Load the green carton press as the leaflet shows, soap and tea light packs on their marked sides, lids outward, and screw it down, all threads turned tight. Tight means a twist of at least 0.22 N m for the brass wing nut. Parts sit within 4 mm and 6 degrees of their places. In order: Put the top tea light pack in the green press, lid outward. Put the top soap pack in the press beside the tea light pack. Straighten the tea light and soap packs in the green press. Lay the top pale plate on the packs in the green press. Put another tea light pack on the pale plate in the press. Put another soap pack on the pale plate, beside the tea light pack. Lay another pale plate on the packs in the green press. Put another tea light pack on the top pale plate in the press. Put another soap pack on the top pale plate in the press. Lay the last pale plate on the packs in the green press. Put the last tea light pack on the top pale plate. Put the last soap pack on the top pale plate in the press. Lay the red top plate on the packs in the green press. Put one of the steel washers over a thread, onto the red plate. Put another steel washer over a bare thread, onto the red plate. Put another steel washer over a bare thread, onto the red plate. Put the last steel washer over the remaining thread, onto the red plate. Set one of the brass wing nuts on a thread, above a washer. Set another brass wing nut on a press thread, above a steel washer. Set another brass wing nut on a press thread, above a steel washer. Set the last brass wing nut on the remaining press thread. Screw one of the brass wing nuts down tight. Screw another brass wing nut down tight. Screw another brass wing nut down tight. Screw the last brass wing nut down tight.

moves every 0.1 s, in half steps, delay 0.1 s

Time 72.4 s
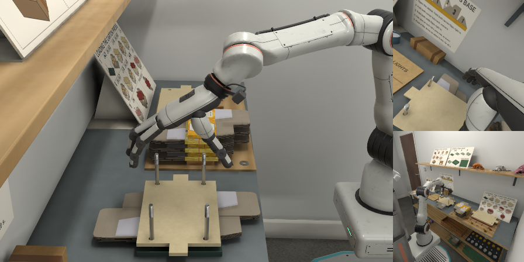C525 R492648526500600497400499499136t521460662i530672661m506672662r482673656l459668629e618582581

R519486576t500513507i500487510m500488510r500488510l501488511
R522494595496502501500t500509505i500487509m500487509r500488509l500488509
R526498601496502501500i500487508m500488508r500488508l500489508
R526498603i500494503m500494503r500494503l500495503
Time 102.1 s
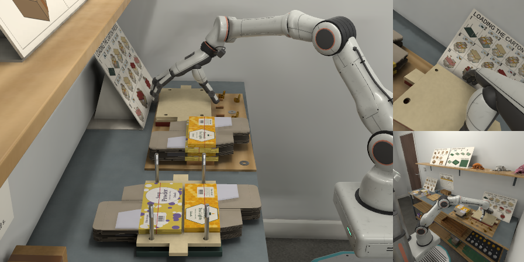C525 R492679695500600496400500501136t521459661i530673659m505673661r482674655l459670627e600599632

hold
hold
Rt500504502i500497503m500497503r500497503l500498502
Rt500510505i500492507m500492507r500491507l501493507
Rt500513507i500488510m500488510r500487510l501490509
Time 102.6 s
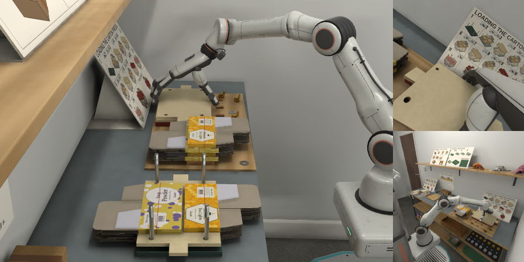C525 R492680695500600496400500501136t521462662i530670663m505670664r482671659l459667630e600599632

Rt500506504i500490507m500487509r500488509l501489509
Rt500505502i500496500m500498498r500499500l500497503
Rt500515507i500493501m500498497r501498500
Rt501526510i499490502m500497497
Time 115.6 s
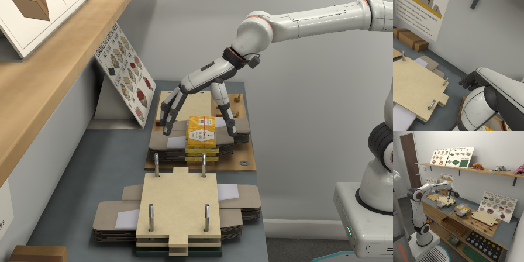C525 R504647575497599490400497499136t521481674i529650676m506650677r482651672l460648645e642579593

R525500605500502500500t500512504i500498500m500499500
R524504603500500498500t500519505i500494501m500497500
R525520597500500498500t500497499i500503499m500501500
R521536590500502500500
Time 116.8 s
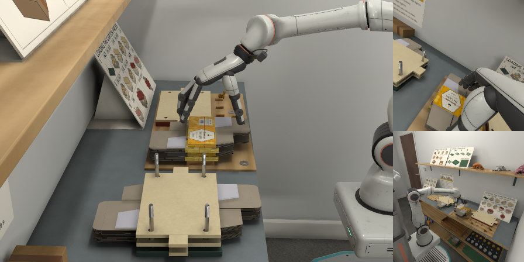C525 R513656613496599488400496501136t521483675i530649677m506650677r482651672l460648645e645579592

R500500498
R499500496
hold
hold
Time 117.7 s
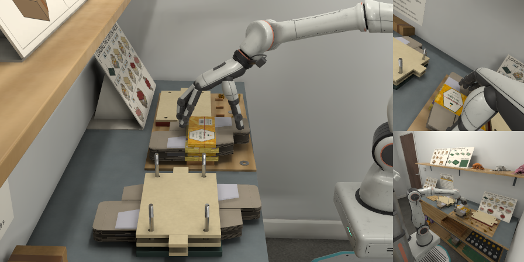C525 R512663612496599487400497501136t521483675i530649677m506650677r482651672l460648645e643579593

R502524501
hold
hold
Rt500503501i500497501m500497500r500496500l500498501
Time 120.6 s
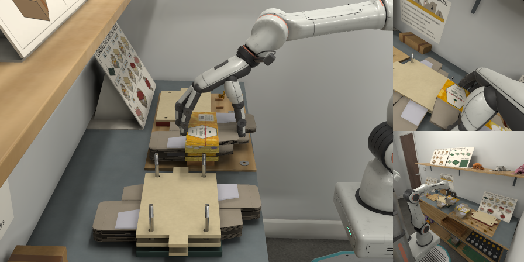C525 R511644562497599488400497500126t521493677i530640678m506640678r482640673l461637651e648579594

R499498399
R499498397498498500500
R500498401
R501498399
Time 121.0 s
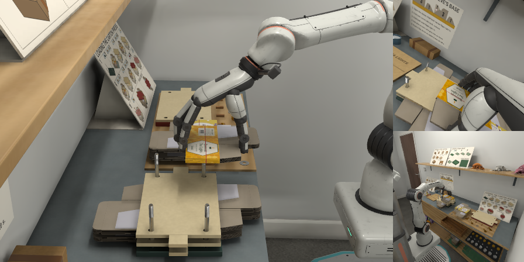C525 R511644539497599488400497500126t521493677i530640678m506640678r483640673l461637651e641579593

R499500405498498499500
R500504428
R500508452
R500504477
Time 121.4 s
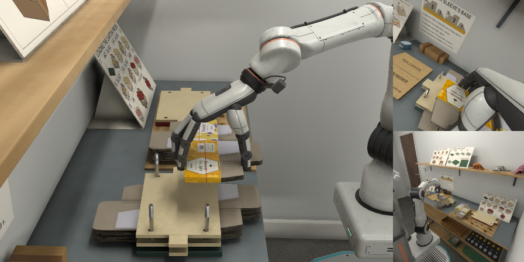C525 R511645520497599488400497499126t521493677i530640678m506640678r483640673l461637651e633579588

Rt500519503i500489502
hold
hold
hold
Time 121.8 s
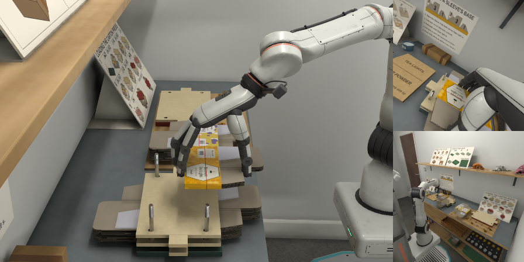C525 R511646518497599487400497499126t521493677i530640678m506640678r483640673l461637651e633579588

hold
hold
R501496504
hold
R503498503
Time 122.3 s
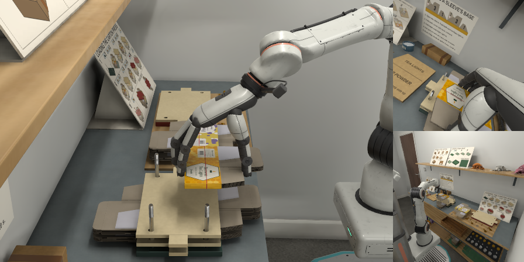C525 R511646518497599487400497499126t521493677i530640678m506640678r483640673l461637651e633579588

Rt501519502
hold
R500510502
R500532500502500501500
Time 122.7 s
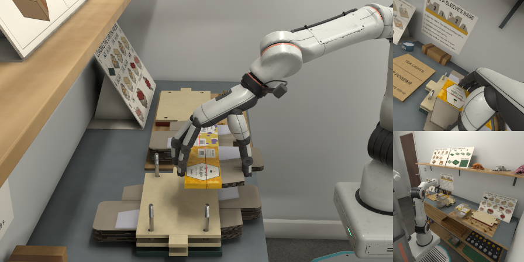C525 R511647519497599487400497499126t522493677i530640678m506640678r483640673l461637651e634579588

R502554500504500501500
R502568500
R500568502
R500556502
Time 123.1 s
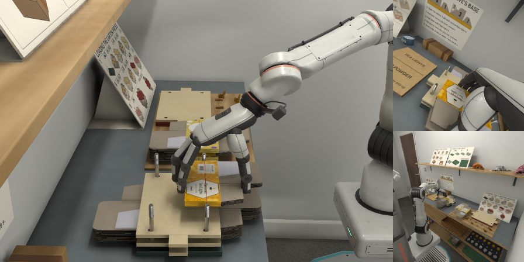C525 R511661518497599489400497499126t522493677i530640678m506640678r483640673l461637651e632579587

R500536502
R503526503
R503514503
hold
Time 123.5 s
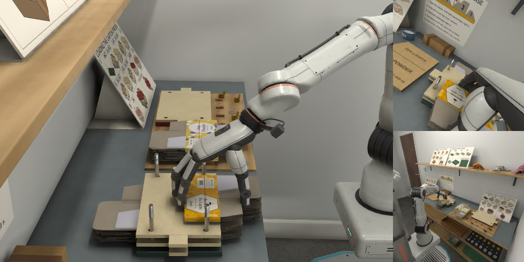C525 R511667518497599489400497499126t522493677i530640678m506640678r483640673l461637651e631580586

R500502502
hold
hold
Rt500510502i500495501m500497500r500498500
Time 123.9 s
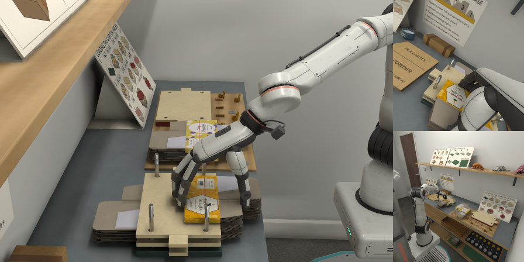C525 R511668518496599489400496499126t522493677i530640678m506640678r483640673l461637651e631580586

Rt500501500i500501500m500500501r500501500
Rt500499500m500501500l500501500
Rt500499500i500502500m500502500r500502500l500502499
Rt500499500i500502500m500503500r500502500l500503499
Rt500499500i500502500m500503500r500503500l500504498
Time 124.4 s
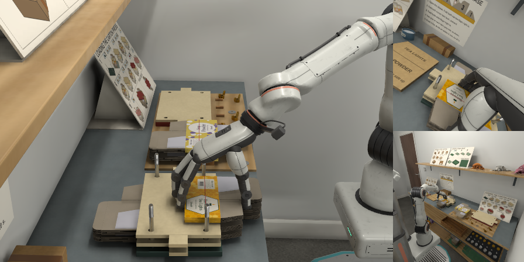C525 R511668518496599489400496499130t522490676i530642678m506641678r483641673l461636651e631580586

Rt500495499i500504499m500508500r500508500l499509495
Ri500504499m500509500
Ri500504499m500508500r500504500
Rm500505500l500501500
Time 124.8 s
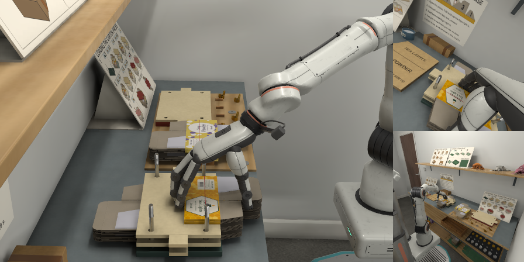C525 R511668518496599489400496499136t522485675i530647677m506649678r482649673l460646646e631580586

Rl501499501
Rm499501500l501500500
Rm499499500l500501500
hold
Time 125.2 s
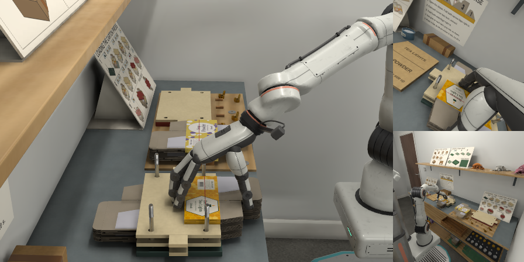C525 R511668518497599489400496499136t522484675i530648677m506652678r482650673l461645647e631580586

Rm500498500
Rm500497500
hold
Rm500497500
Rm500497500
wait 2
Rm500498501
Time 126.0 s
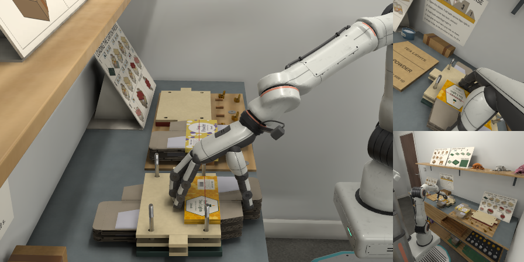C525 R511668518497599489400496499136t522484675i530648677m506649677r482650673l460647646e631580586

R502486501
R502464501
R500440502
R500420502m500501500
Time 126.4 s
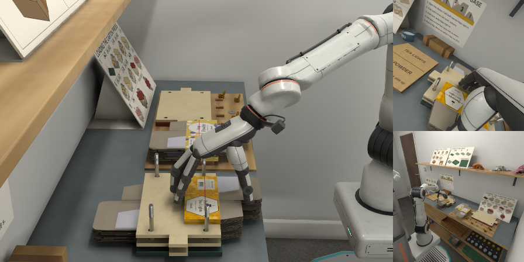C525 R511663518497599489400497499136t522484675i530648677m506647678r482650673l460647646e631579586

R502418501
R502438501
R500462502
R500482502
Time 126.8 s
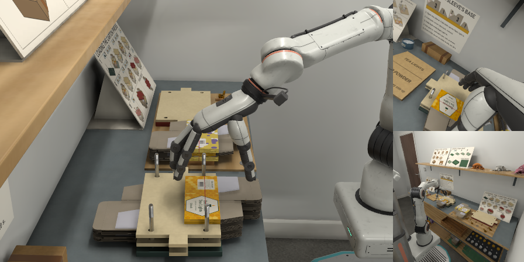C525 R511648518497599489400496499136t522484675i530648677m506648678r482650673l460647646e633579588

hold
hold
R499498529m500501500
R494498559t500494497i500506497m500507497r500506497l500506497
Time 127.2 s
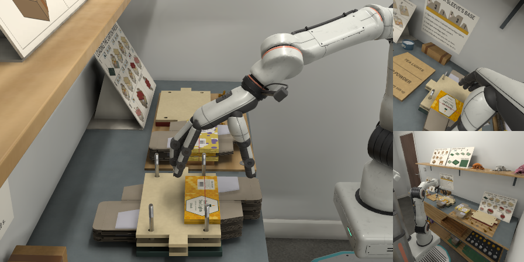C525 R511647521497599489400497499136t522484675i530648677m506648678r482650673l460647646e634579588

R493498584t500492496i500510495m500509495r500508495l500508495
R492500599i500507496r500507496
R492498605
R490498608502502500500
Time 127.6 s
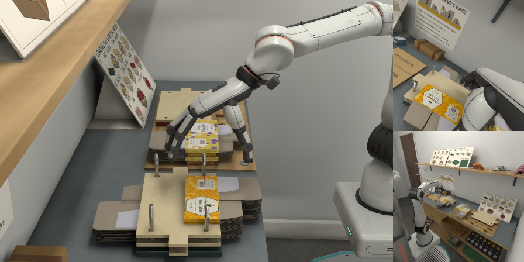C525 R509647541497599488400497499136t522477671i530656672m506657673r482658668l460655641e640579592

R492498605
R490498608
R490498606
R489498604502502500500
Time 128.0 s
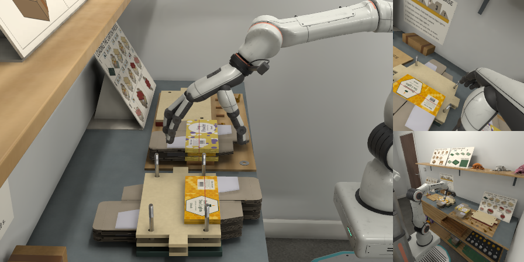C525 R506647564497599488400497499136t522476671i530656672m506657673r482658668l460655641e644579593

R490498608
R490498608501502498500
R491498603
R492500605
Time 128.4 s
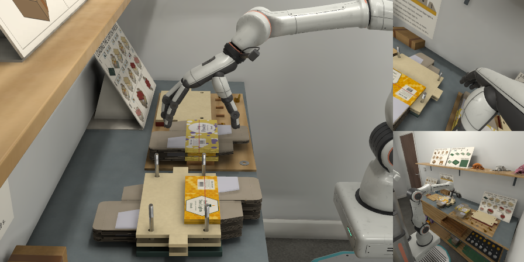C525 R504647585499599488400499500136t522476671i530656672m506657673r482658668l460655641e643579593

R491500603
R490500606
R491508601
R491520601502502500500
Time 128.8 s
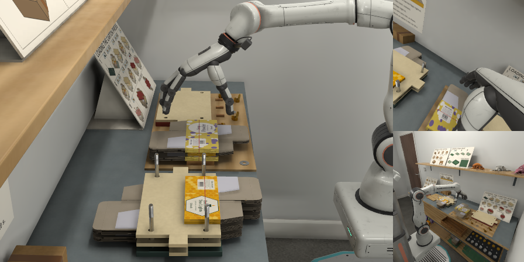C525 R502647611499599488400499500136t522476671i530656672m506657673r482658668l460655641e635579595

R491538593
R492550582
R494552559
R497542538
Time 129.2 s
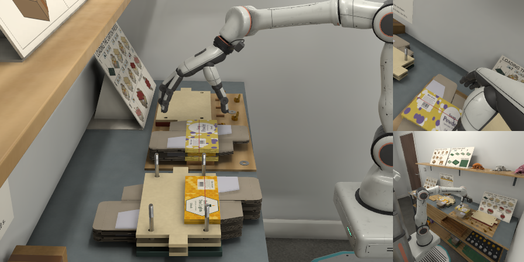C525 R500657629499599488400499500136t522476671i530656672m506657673r482658668l460655641e628580599

R500522516
hold
hold
hold
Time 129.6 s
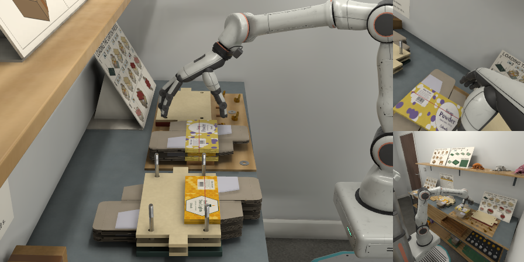C525 R500660631499599489400499501136t522476671i530656672m506657673r482658668l460655641e627580600

hold
hold
R501498498
hold
hold
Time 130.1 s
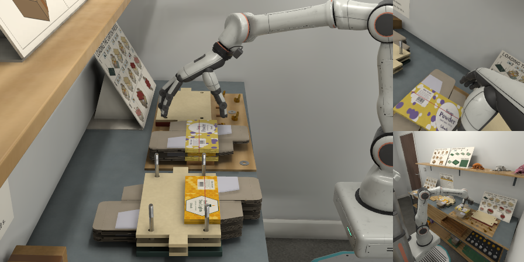C525 R500660630499599489400499501136t522476671i530656672m506657673r482658668l460655641e627580600

hold
R502524500502500500500
R502550500502502500500
R502554500
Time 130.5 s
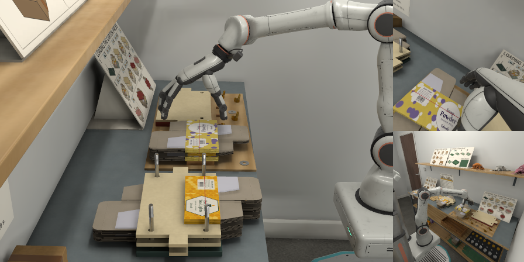C525 R500666630499599490400500501136t522476671i530656672m506657673r482658668l460655641e626580600

R502542501
R504524499
hold
R502498500
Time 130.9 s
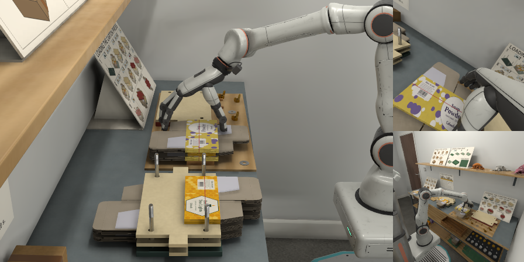C525 R500672630499599490400500502136t522476671i530656672m506657673r482658668l460655641e625580601

hold
Rt500504502i500497502m500497502r500498502l500491506
Rt500509505i500492505m500492505r500492505l500490507
Rt500512505i500488505m500488504r500488504
Rt500512503i500488503m500487502r500487502
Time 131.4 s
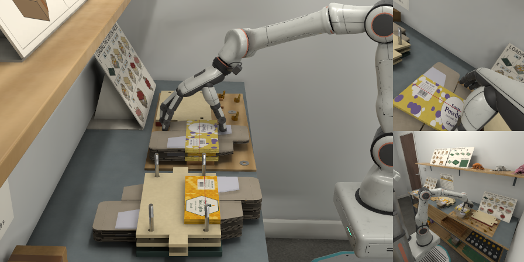C525 R500672630499599490400499502136t522480673i530653675m506654676r482655670l460647646e625581601

Rt500505501i500499500m500501499r500497500
Rt499514503i500498500m500503499
Rt499521505i500495502m500501500r500502500
Ri500492503m500497501r500497501
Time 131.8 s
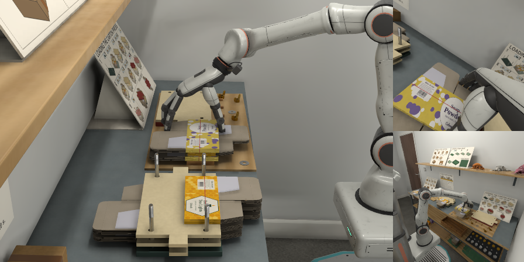C525 R500672630500599490400500502136t522485675i530649676m505650677r482649672l460644647e625581601

Rt500521505i500486505m500491502r500494502l500499501
Rl500497502
R500496500
R502476500t499522505m500494501r500497501
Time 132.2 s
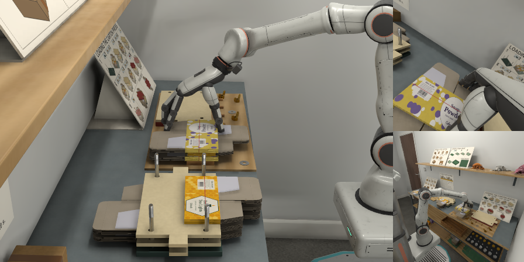C525 R500671630499599490400500502136t522485675i530648677m505648678r482648673l460643648e625581601

R502448500i500489503
R501414498
R500396492
R492402469
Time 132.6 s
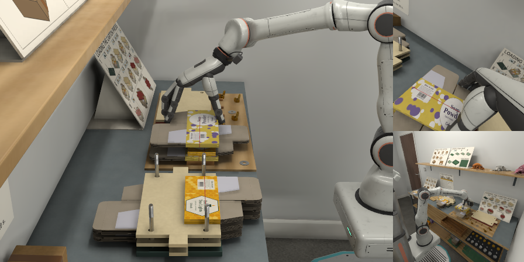C525 R500658630499599490400499502136t521484675i530647677m505647678r482648673l460641649e628580599

R483422442
R476452415500498498500
R472482400t502523505m501496500
R469498394
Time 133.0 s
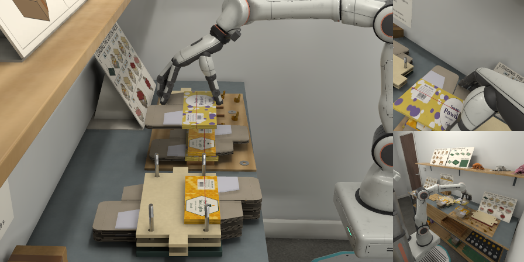C525 R496644616500600490400500501136t521484675i530646677m505647678r482647673l460641649e628580597

R469496394
R469496392499498502500
R471498396
R470498398
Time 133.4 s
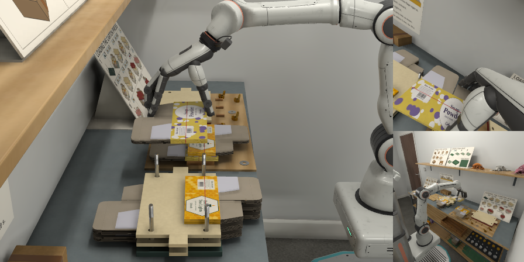C525 R488644592500600491400500501136t522484675i530647677m506647678r482647673l460641649e625580594

R469498394
R469498394498498500500
R471496396
R471496396
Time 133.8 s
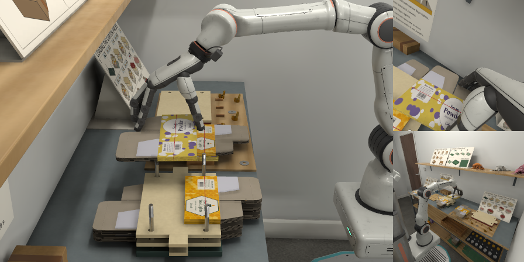C525 R481644569501600491400501500136t522484675i530647677m506647678r482647673l460641649e616582590

R471498396
R470498396496498501500t500523505i499491502
R471498402
R478502423
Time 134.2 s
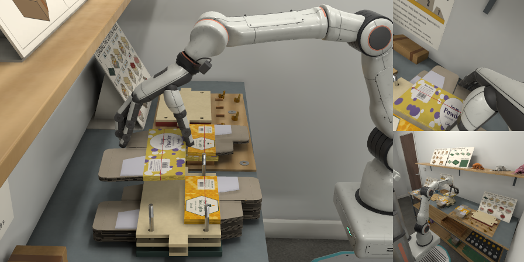C525 R474644546501600491400501499136t522484675i530646677m506647678r482647673l460641649e606587583

R487506450
R494504477
hold
hold
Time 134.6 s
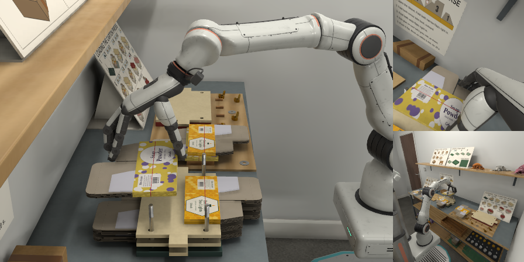C525 R471646536501600491400501499136t522484675i530646678m506647678r482647673l460641649e603589580

hold
hold
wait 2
R501496504
hold
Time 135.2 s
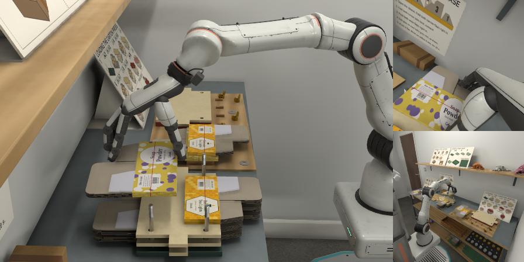C525 R471646536500599490400500499136t522484675i530646678m506647678r482647673l460641649e603588580

hold
hold
R497518505493494504500
R492538510487488505500
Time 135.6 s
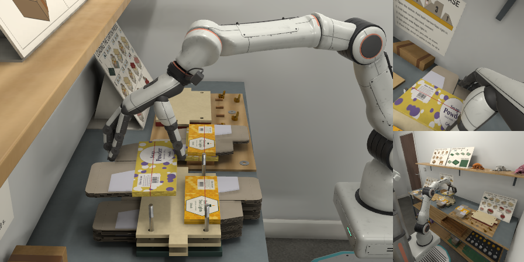C525 R471647536499599488400499497136t522484675i530646678m506647678r482647673l460641649e603588581

R491558515487488505500t501524505i499493502m499496500r501497501
R493566512487492505500
R496564507
R499554504496498501500
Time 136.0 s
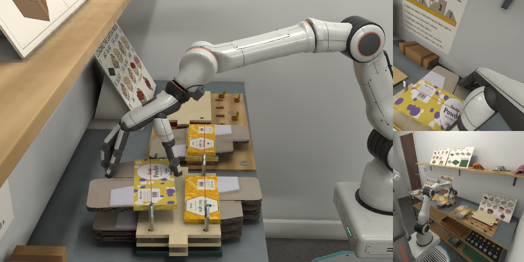C525 R469661538498598480401496491136t522485675i529647677m505647678r483647673l460641649e603588584

R502540501
R502524501
R502510501
hold
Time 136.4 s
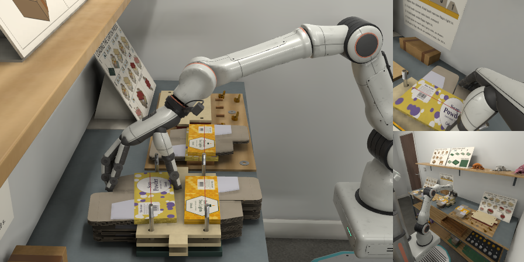C525 R469668538498598480401496490136t522485675i529647677m505647678r483647673l460641649e602588584

Rt499524505m501495501r500498500
hold
Rt499518504i500494502m500496501
R500498502t500506502i500498501m500499500r500499500
R498498500t500499500i500501500m500501500r500500501
Rt500499500i500501500m500501500r500501500l500501499
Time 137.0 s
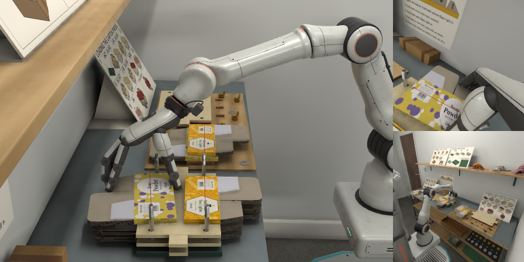C525 R469668537498598480401496490136t522483675i529648677m505648678r482648673l460641649e601589583

R499498502500500502500t500499500i500502500m500502500r500502500l500502499
Rt500499500i500502499m500502499r500503499l500503498
R500496502500500500500t500497498i500505497m500505497r500505497l499507496
R500492502500498494500i500504498m500503498r500503498l499509495
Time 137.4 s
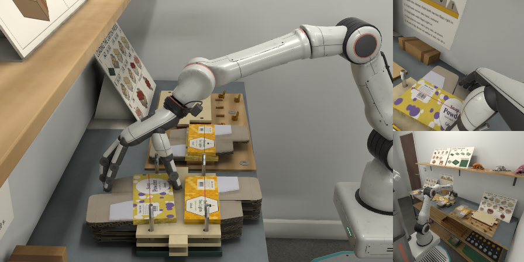C525 R468668538498598480401496490136t522480674i529650676m505651677r482651672l461641649e601589583

R499486502501498487500t500500499i500501500m501501500l499509495
R499486502500498485500t500502501
R503490503501498487500
R511494503t499502501
